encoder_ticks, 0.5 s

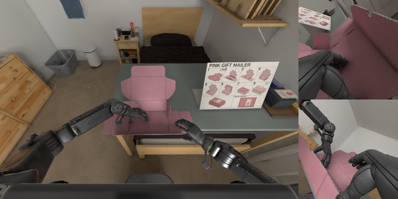R joints -32 53 -14 123 -16 13 48, 345 -159 891, 49 51 -71, 49 51 70, 81, tips 12 -10 103, 18 89 104, 3 90 105, -10 90 102, -24 88 86. L joints 35 37 -61 95 72 -53 -40, 445 66 813, 2 -3 -100, -17 98 -3, 81, tips 12 10 102, 18 -89 104, 3 -90 105, -11 -91 102, -23 -88 86. Torso joints 773. Base. Head 0 52. Camera 123 -1 1437, 62 0 -79, 0 -100 0
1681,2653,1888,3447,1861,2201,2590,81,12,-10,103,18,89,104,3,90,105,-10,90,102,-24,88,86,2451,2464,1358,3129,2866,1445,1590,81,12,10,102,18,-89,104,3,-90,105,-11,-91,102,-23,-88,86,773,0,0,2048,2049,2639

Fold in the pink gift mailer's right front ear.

2051,2685,1617,3248,1783,2355,2747,81,12,-10,103,17,90,104,3,89,105,-10,90,102,-24,88,86,2451,2457,1350,3115,2859,1440,1591,72,14,6,103,18,-90,104,4,-79,107,-11,-90,102,-23,-88,86,772,0,0,2048,2049,2639
